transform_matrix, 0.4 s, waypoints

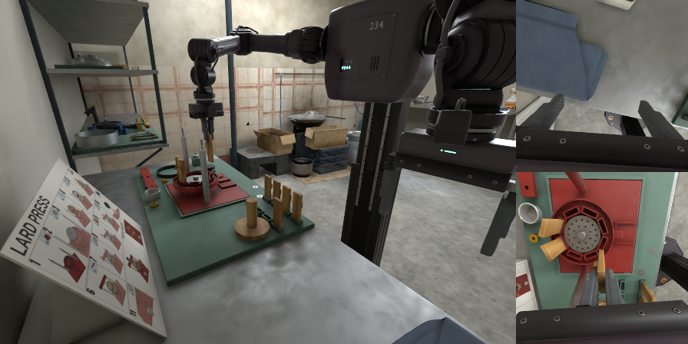R 446 -383 255, -1 0 -100, -100 7 1, 9. L 505 329 266, 0 0 -100, 0 -100 0, 110. Base. Camera 869 387 451, -61 -71 -36, -76 65 0
right matrix: -0.072 -0.997 -0.007 0.446 -0.997 0.072 0.003 -0.383 -0.003 0.007 -1.000 0.255; gripper: 0.009
left matrix: 1.000 0.000 -0.001 0.505 0.000 -1.000 -0.002 0.329 -0.001 0.002 -1.000 0.266; gripper: 0.110
base: 0.000 0.000 0.000

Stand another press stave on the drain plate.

right matrix: -0.803 -0.596 -0.004 0.482 -0.596 0.803 0.004 -0.456 0.001 0.005 -1.000 0.233; gripper: 0.000
left matrix: 1.000 0.000 -0.001 0.505 0.000 -1.000 -0.001 0.329 -0.001 0.001 -1.000 0.265
